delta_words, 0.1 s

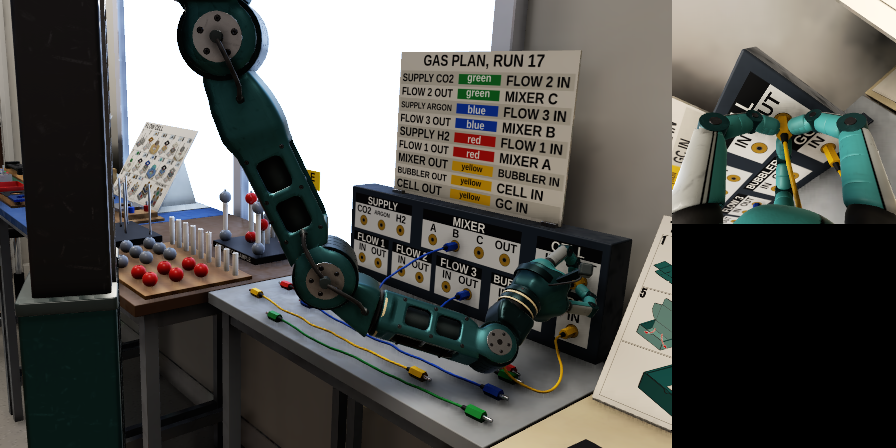R 414 322 1032, 77 7 63, 0 99 -12, 12, tips 0 -14 136, 12 7 136, -13 7 136. Base. Camera 456, 1 22 98, 100 -3 0

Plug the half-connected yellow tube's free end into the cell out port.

R left 1 down 1 away 1 tipaway 0 open 4t500498500i501501500m499501500 B500500500
